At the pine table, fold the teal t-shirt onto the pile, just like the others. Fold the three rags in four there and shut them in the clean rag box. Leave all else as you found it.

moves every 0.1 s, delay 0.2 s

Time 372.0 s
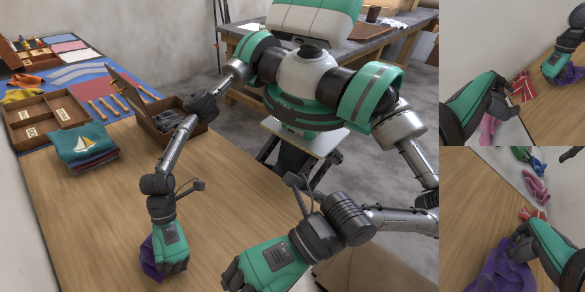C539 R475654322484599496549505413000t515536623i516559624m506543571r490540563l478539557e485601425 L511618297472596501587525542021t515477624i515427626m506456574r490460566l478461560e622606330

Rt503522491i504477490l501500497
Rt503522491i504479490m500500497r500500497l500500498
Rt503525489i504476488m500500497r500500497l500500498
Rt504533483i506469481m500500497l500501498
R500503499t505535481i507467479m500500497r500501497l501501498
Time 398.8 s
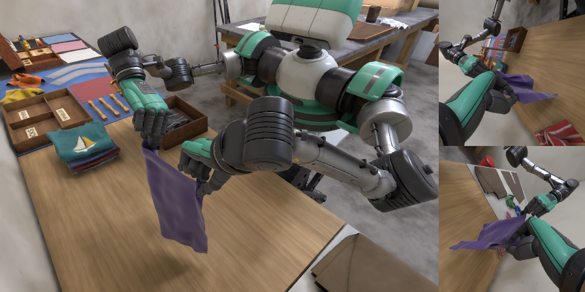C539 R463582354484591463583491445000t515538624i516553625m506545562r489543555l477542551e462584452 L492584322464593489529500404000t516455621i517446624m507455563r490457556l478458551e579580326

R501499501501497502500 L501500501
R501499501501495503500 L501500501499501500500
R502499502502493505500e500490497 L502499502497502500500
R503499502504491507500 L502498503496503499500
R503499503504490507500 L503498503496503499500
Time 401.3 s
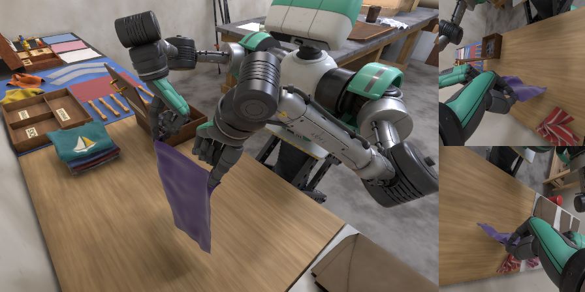C539 R468582359462586465586547522000t515538624i516553625m506545562r489543555l477542551e469563442 L497583326467590472506473404000t515454621i517446624m507455563r490457556l478458551e579576326

hold
hold
hold
hold
hold
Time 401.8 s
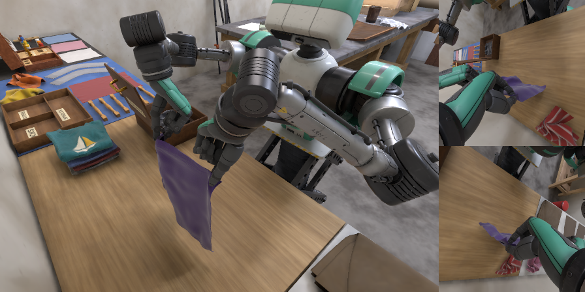C539 R468582359461585464582550527000t515538624i516553625m506545562r489543555l477542551e469561442 L497582327467590471505471404000t515454621i517446624m507455563r490457556l478458551e579575327

hold
hold
hold
hold
hold
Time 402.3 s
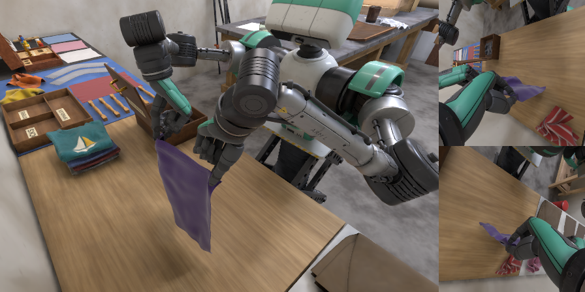C539 R468582359461585464582550527000t515538624i516553625m506545562r489543555l477542551e469561442 L497582327467590471505471404000t515454621i517446624m507455563r490457556l478458551e579575327

hold
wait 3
R504501503 L504502503500500499500
R508503506501500500500 L508506506
R512506510 L512510510500500499500
R514509512501500499500 L515512512501500499500
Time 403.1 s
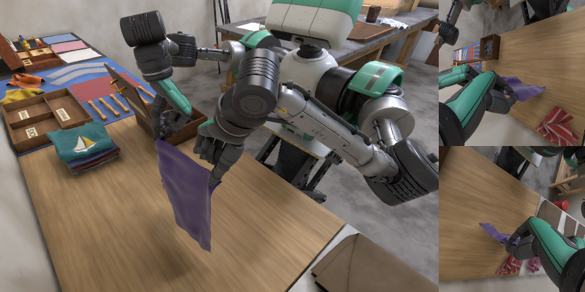C539 R469582360461585464582550527000t515538624i516553625m506545562r489543555l477542551e469561443 L498583327467590471504471404000t515454621i517446624m507455563r490457556l478458551e580575326

R515511512501500499500 L516514512502500498500e516510495
R514512512502500498500 L514515512502500498500e517507495
R513514511502500498500e494506510 L513517512502500498500e515508496
R513515511502500498500 L513518511502500498500e513511497
R513516511502500498500 L513518510502500498500
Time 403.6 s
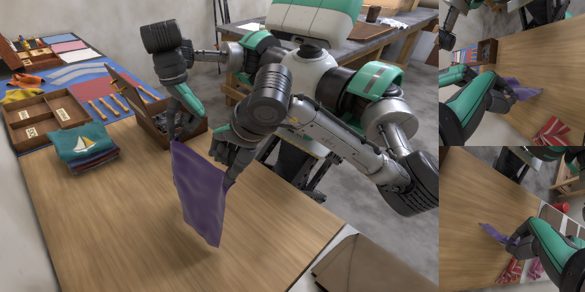C539 R476587366462586466583548528000t515538624i516553625m506545562r489543555l477542551e465565447 L505589333469591472504472404000t515454621i517446624m507455563r490457556l478458551e587580324

R512518511502500498500 L513518510502500498500
R512518511502500498500 L512519511502500498500
R512518510502500497500 L512519510502500498500
R512519510502500497500 L512519510502500497500
R512518510502500498500 L512518510502500497500
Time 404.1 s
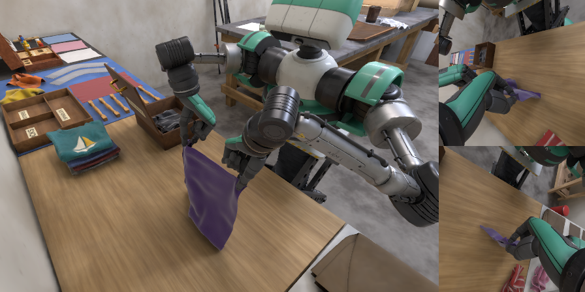C539 R482596372464588469584545530000t515538624i516553625m506545562r489543555l477542551e463570452 L511600339472593475503475403000t515454621i517446624m507455563r490457556l478458551e595586323

R512518511502500497500 L513518511502500498500
R512517511502500497500 L513518511502500498500
R513517510503500497500e498507506 L513518511502500497500
R513517510503500496500e498506506 L512518510503500497500
R512518511503500496500 L512518510503500497500
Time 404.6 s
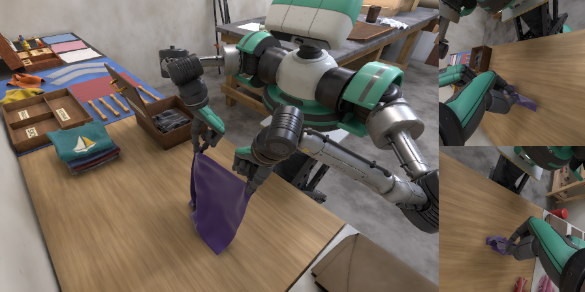C539 R489606378469591472586539531000t515538624i516553625m506545562r489543555l477542551e461576456 L518610345476595478503478402000t515454621i517446624m507455563r490457556l478458551e601590323

R512519511503500497500 L512518510503500497500
R512518510503500497500 L513517511502501497500
R512518510503500496500 L513518511502500498500
R512518511503500496500 L513518510502500498500
R512518511503500497500 L512517510503500497500
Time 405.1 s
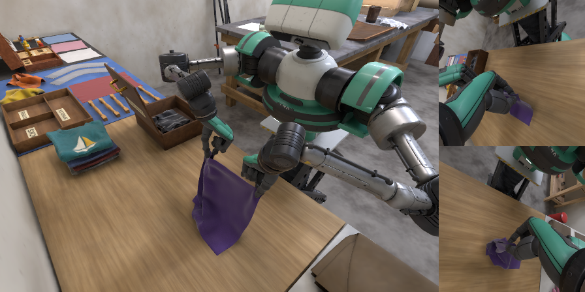C539 R495616383474594478589533533000t515538624i516553625m506545562r489543555l477542551e460581459 L525620351481597483501482402000t515454621i517446624m507455563r490457556l478458551e607594324

R510514508502500498500 L510514508e510499501
R507510506501500498500 L507510506501500499500e508499501
R504505503 L504505504501500499500
hold
R500500500
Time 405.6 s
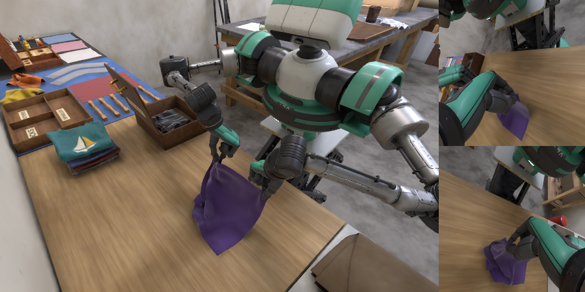C539 R501624388479596481590527534000t515538624i516553625m506545562r489543555l477542551e459585462 L530628355484598486501485401000t515454621i517446624m507455563r490457556l478458551e613595325

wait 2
L500499500
hold
R500500500 L500500500
R502503502501500499500 L501503502
R504507505 L503507504501500499500
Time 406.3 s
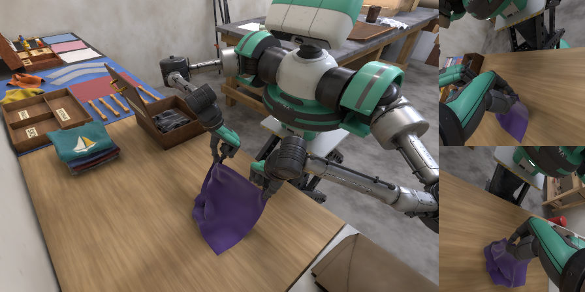C539 R501625389479596482590526534000t515538624i516553625m506545562r489543555l477542551e459585462 L530628356485598486501486401000t515454621i517446624m507455563r490457556l478458551e613596325

R507512508502501497500 L506511506502499498500
R509516510503501496500 L507514508502499498500
R509517511503501496500 L507515509502499498500
R509516511503501496500 L507515509502499498500
R510516511503501496500 L506515509503499498500
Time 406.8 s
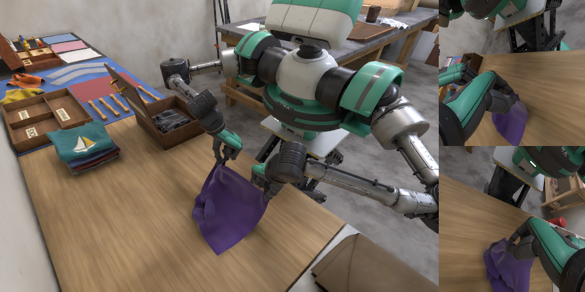C539 R504630392483597485591522534000t515538624i516553625m506545562r489543555l477542551e459588463 L532633358487598488501488401000t515454621i517446624m507455563r490457556l478458551e615597325

R510517510503501496500 L506515509503499498500
R510517510503502496500 L507515508503499497500
R510516511503502496500e500506507 L507515508503498497500
R510515511503502495500 L506515508503498497500
R511515511504502495500 L506515508503499497500
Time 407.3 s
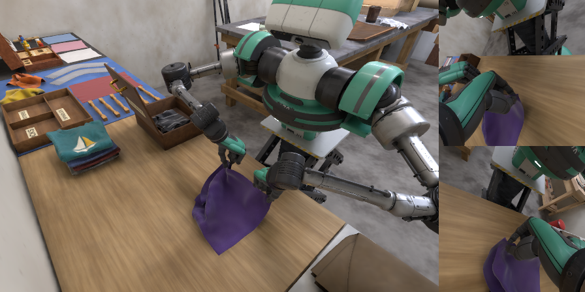C539 R509639397489599491593513533000t515538624i516553625m506545562r489543555l477542551e460594467 L536641363492599493503493400000t515454621i517446624m507455563r490457556l478458551e617600326

R511516511504502495500 L505515507503499496500
R510515510504502495500 L505514507503498496500
R509512509503502496500 L504512506
R507509507502502497500 L504508504502499499500t506466478
L502504502
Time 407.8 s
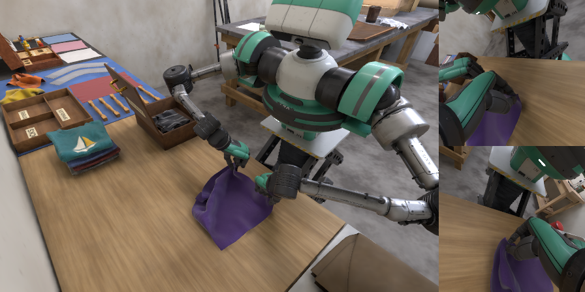C539 R514647403497600498595503530000t515538624i516553625m506545562r489543555l477542551e460598470 L539649367498600498505498400000t515454621i517446624m507455563r490457556l478458551e618603327

hold
L500500500500500499500
hold
R500500500
hold
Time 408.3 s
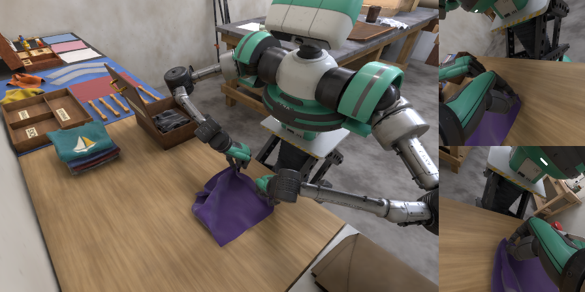C539 R516650405500600500596500529000t515538624i516553625m506545562r489543555l477542551e460600472 L540652368500600500506500400000t515454621i517446624m507455563r490457556l478458551e619603328

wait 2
Rr500500501 Lt506467479
Rt502516494i503486494m500500502l501500501 L501499501t504476487i506529484m500500502r500501502l500501501
R501499501t501505498i501497498m500499507r500499503l501498505 L502499502t501495498i501510496m500501504r500502506l501502505
Rt500498500i499504500m500500507r501497509l502497506 Lt500510503i499495501m500503508
R501499501t499493500i497509500m500499508r500498505l501498506 L501499500t500515503i499490502m499501508l500501503
Rt500495501i498506501m500500502 L501499500i499493502r500500502l500500502
R500498501t500492500i499508500m500500502r500500502l500500502 L502498500t500510501i499493501m500499503r500500502
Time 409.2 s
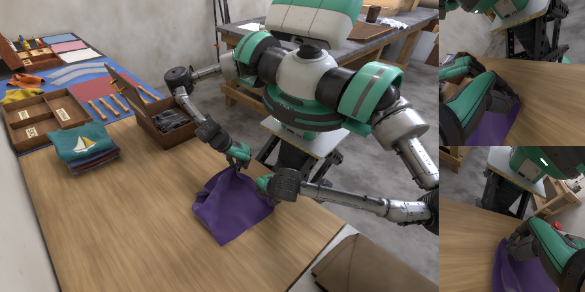C539 R516650405500600500596500529000t515538624i517555625m506544568r490542560l478540555e460600472 L540652369500600500506500400000t514458622i516445624m507457567r490459561l478460555e619603328

R500496501t500497500i499503500m500500502r500499503l500500502 L502496499t500502500i499498500m500500502l500500502
R498488501501502500500t500494500i499506500m500499503 L502488497t500504500i499495499r500500502
R495480502501505500500t500498500i500502500r500500502 L503480495t501500500i500499500r500500502
R492474502500508500500t500495500i500505500 L504475493500498500500t500505500i500495500r500500502l501500501e506486497
R490472502500511500500t500498500i500502500 L504474492500495500500t500502500i500498500
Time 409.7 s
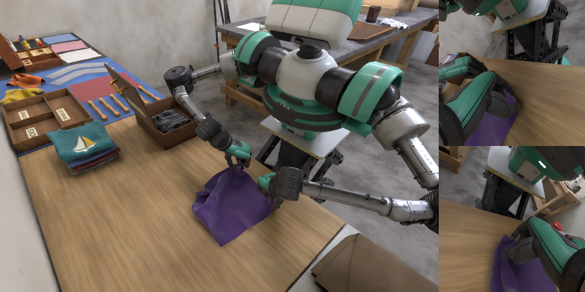C539 R516647406500600500596500528010t515529624i515564625m507544574r490540565l478539560e460599472 L541649368500600500506500400010t515471624i515436626m506457574r490459564l478460558e620602328

R489476501501515500500t501497500i500503500 L502477491500490499500t500503500i500496500
R489482499502517500500i500502500e498488516 L500483491501486498500i500498500l500501501
R489486498502518500500t500498500 L498486490501484498500
R489487498502518500500 L496487488501484499500t500501500i500499500
R489488498501519500500 L494488488501484499500t500501500
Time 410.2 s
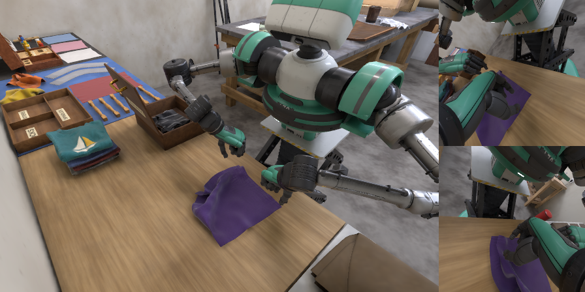C539 R511635406500600501600499505016t515525624i515569625m507543574r490540566l478539560e459593480 L543637364501600501520500402016t515475624i515431626m506457574r490459566l479460559e625596327

R488489497501519500500 L492488487501483499500
R487490496501518500500 L491489486501483499500l501500500
R487491495501518500500t500499500i500501500 L491491485501484499500t500501500
R487491495501518500500 L490492485500484499500
R488492495502519500500 L489492485500483498500t500501500i500499500
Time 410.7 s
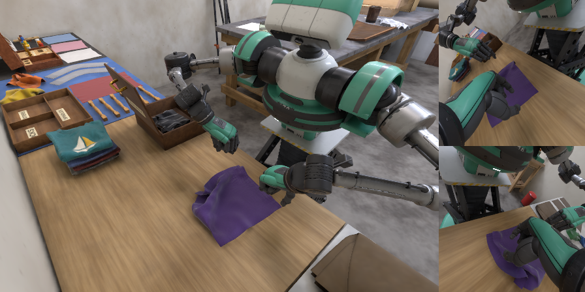C539 R504629405502600504596499471018t515524624i515570625m507543574r490540566l478539560e459590488 L540631357502600503548502413018t515476624i515430626m506457574r490460566l478461560e629592328

R488493495502519500500 L488493486501483498500
R488494495501518500500e501492511 L488494486501484499500
R489496494501518500500 L489495487500484499500
R490497494501518500500t500499500i500501500 L489496488500484499500t500501500
R491497494501518500500 L489497489501484499500
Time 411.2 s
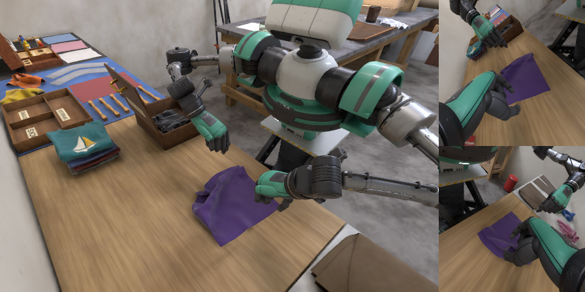C539 R498624402504600505581500441019t515523624i515570625m507543574r490540566l478539560e459587493 L534627349504600506572501431019t515477624i516429626m506457574r490459566l479461559e630591328

R491498494501519500500 L489498490501484499500
R491499493501519500500 L490499491500484500500
R491500493500519500500 L490500492500485500500
R492501494500518501500 L490500492500485500500
R493501494500518501500 L490500492500485500500e499497500
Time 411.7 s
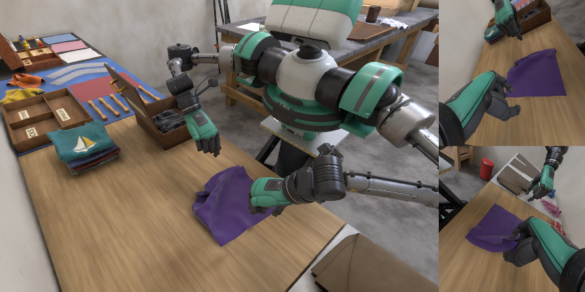C539 R493623398507600506556501417020t515522624i515571625m507543574r490540566l478539560e460585497 L528626343504600508590500456020t515478624i516429626m506457574r490459566l479461559e629590328

R493500493500519501500 L490501493499485500500e499495499
R492501494500519501500 L490501493499486500500e498498499
R492502494500518500500 L490501493500486501500
R492501493499518500500 L490500493500485501500
R493502493500519501500 L490502494500485500500
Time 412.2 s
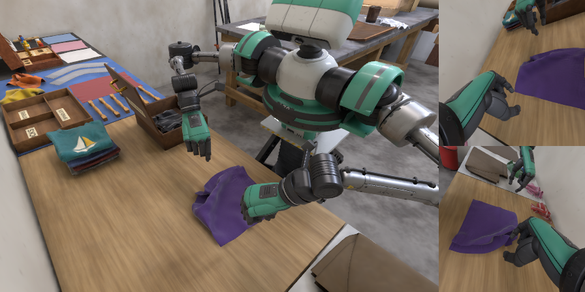C539 R489624395508600503525501403020t515522624i515571625m507543574r490540566l478539560e460584499 L523626339502600509598500481020t515478624i516429626m506457574r490459566l479461559e628589327

R493503494500519501500 L489502494500485500500
R493503493500519501500 L489503494500485500500
R494503493500519501500 L489504494499485500500
R494504493500518501500e497498492 L490504494499485500500
R494505493500518500500 L489504495500485500500
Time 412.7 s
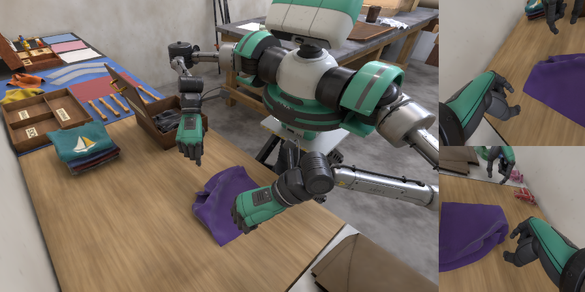C539 R485625391509600500491501400020t515522624i515571625m507543574r490540566l478539560e460584498 L517627335499600509600500509020t515478624i516429626m506457574r490459566l479461559e625591326

R494505493500519500500 L489505496500485500500
R494506493500519501500 L488506496500486500500
R494507493500519501500 L489507496500486500500
R495507493500518501500 L489507497499486500500
R497507494500515501500 L491506498499488500500
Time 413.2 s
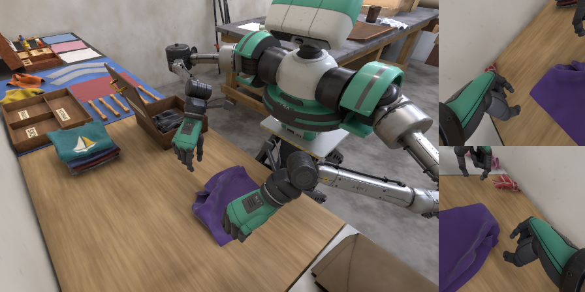C539 R482628387508600497458501409020t515522624i515571625m507543574r490540566l478539560e459585492 L511630332497600509593500536020t515478624i516429626m506457574r490459566l479461559e620594325

R498505495500511501500 L493505498500491500500
hold
R500501500
R500500501500500500500 L500500501
hold
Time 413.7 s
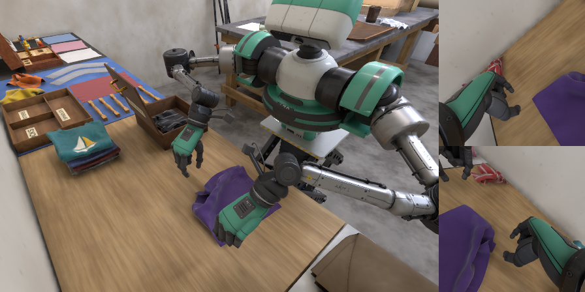C539 R480631384507600495438500422020t515522624i515571625m507543574r490540566l478539560e458587486 L507633331495600508585500552020t515478624i516429626m506457574r490459566l479461559e614597325

R500500500
R500501498501497500500 L499502501
R501503497503494499500 L499504503
R502505495505490499500t500505499i500496499m500500499r500500499l501500499 L498507505
R503506494506488499500t500502500i500498500m499500500r500499500l501500500 L497508507
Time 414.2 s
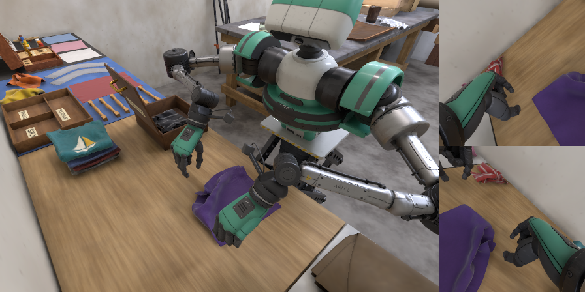C539 R480631383507600496439501421020t515522624i515571625m507543574r490540566l478539560e458587486 L507634331495600508585500552020t515478624i516429626m506457574r490459566l479461559e614597325

R503507493507487499500t500505499i500496499m500500499r500500499l500500499e498496490 L496510508
R503507493507486499500t500500501i500500501m500500501r500500501l500500501 L496510508
R503506494507486499500t500502500i500498500m500501500r500501500l500501500 L497510508
R503507494507486499500t501507499i501492499m500500498r500501498l500500498 L497510507
R503507493506487499500t500499500i499500500m500500501r499500500l501500500 L497510507e496501500
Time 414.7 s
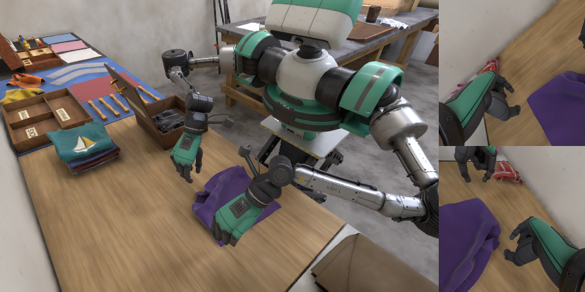C539 R481635381507599509458511410014t515526624i515568625m506543574r490540566l479539559e457586480 L505638335495600508585500552020t515478624i516429626m506457574r490459566l479461559e612600325

R503507493506487499500t500499500i499502500m500500501r500500501l500500501 L496510508
R503507494507486499500t499496501i499503501l500500501 L496509508499499500500
R503507494507486499500t500499500 L496510508
R503507493507487499500t500504499i500495499m500500499r500500499 L497510507500500500500
R503507494507487499500t500501500i500498500m499500500r500499500 L497510507
